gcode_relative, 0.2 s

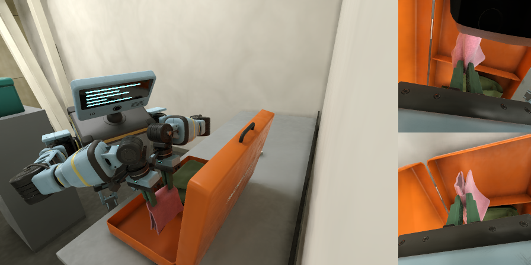R 575 -60 217, 6 12 -99, -94 -34 -10, 8. L 539 29 217, 13 -6 -99, -94 -33 -10, 7. Base. Camera 1099 -240 678, -73 56 -39, 63 77 -7

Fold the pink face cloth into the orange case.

T1 G91 G1 X1.8 Y0.9 Z-0.1 A0.5 B-1.0 C-0.3 S5.1
T2 G91 G1 X1.8 Y0.9 Z-0.1 A0.5 B-1.0 C-0.3 S4.5
